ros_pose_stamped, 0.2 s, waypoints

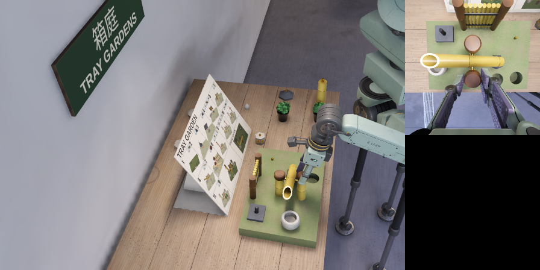R 590 160 1006, 18 -13 -98, -58 -82 0, 34. Base. Camera 1095 949 2091, -18 -70 -69, -94 33 -10
pose: {position: {x: 0.5905, y: 0.1599, z: 1.0063}, orientation: {x: 0.947, y: -0.301, z: 0.106, w: 0.034}}
gripper: {position: 0.0339}
base: {forward: 0.0000, left: 0.0000, turn_left: 0.000}

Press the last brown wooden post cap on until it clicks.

pose: {position: {x: 0.5924, y: 0.1588, z: 1.0043}, orientation: {x: 0.950, y: -0.302, z: 0.078, w: 0.027}}
gripper: {position: 0.0010}
